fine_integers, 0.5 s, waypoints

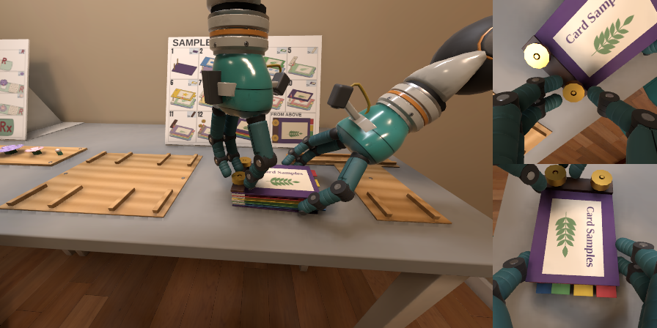R 418 -105 26, 11 67 -73, 99 -9 7, 87, tips 0 -53 146, 12 52 147, -12 50 147. L 406 -7 54, 0 1 -100, -82 -57 -1, 27, tips 0 23 145, 12 -21 147, -12 -22 146. Base. Head -3 30. Camera 198 -5 188, 87 -4 -50, -5 -100 0
41776,-10480,2594,-18724,-17655,-8008,8680,0,-5311,14569,1152,5165,14656,-1151,4992,14666,40637,-698,5417,-27754,14559,26,2675,0,2251,14541,1151,-2106,14679,-1152,-2161,14632,0,0,0,-518,5224

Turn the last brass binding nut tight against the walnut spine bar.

41780,-10430,2548,-18722,-17657,-7999,7200,0,-4787,14604,1151,4750,14676,-1152,4559,14693,40784,-766,5231,-31327,2078,22,2687,0,2217,14536,1152,-2054,14670,-1152,-2172,14626,7,13,0,-520,5222
